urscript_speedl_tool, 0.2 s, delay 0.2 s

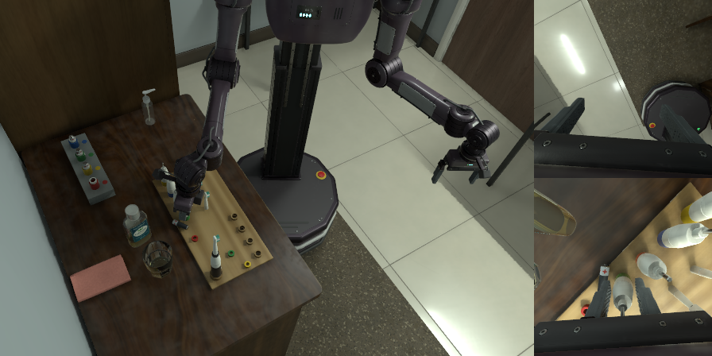R -161 1210 756, -14 99 3, 17 -1 99, 35. L 661 1150 870, 0 100 0, -100 0 -4, 110. Base. Camera 1256, 6 80 59, 100 -7 0

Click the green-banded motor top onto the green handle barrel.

speedl(in_tool([0.003, 0.000, -0.015, 0.00, 0.00, 0.00]), a=5) # right
rq_move(223) # right
speedl(in_tool([0.000, 0.000, 0.000, 0.00, 0.00, 0.00]), a=5) # left
rq_move(0) # left
set_base([0.000, 0.000, 0.00])
